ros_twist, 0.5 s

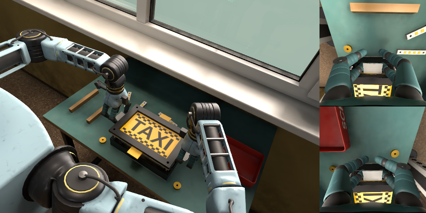R 412 -336 77, 0 0 -100, -100 -1 0, 12, tips 19 -16 129, 19 12 127, -19 23 130, -19 -23 131. L 410 -22 77, 0 0 -100, 100 2 0, 25, tips 19 20 131, 19 -20 131, -19 -24 132, -19 23 132. Base. Camera -11 -420 731, 62 32 -72, 55 -83 10

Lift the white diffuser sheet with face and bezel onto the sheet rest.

right_twist: {linear: {x: -0.002, y: 0.082, z: 0.009}, angular: {x: 0.00, y: 0.00, z: 0.00}}
right_gripper: {position: 0.011}
right_thumb: {thumb_x: 0.000, thumb_y: 0.000, thumb_z: 0.000}
right_index: {index_x: 0.000, index_y: 0.000, index_z: 0.000}
right_middle: {middle_x: 0.000, middle_y: 0.000, middle_z: 0.000}
right_ring: {ring_x: 0.000, ring_y: 0.000, ring_z: 0.000}
left_twist: {linear: {x: -0.004, y: 0.080, z: 0.008}, angular: {x: 0.00, y: 0.00, z: 0.00}}
left_gripper: {position: 0.025}
left_thumb: {thumb_x: 0.000, thumb_y: 0.000, thumb_z: 0.000}
left_index: {index_x: 0.000, index_y: 0.000, index_z: 0.000}
left_middle: {middle_x: 0.000, middle_y: 0.009, middle_z: -0.004}
left_ring: {ring_x: 0.000, ring_y: -0.010, ring_z: -0.003}
cmd_vel: {linear: {x: 0.000, y: 0.000}, angular: {z: 0.000}}
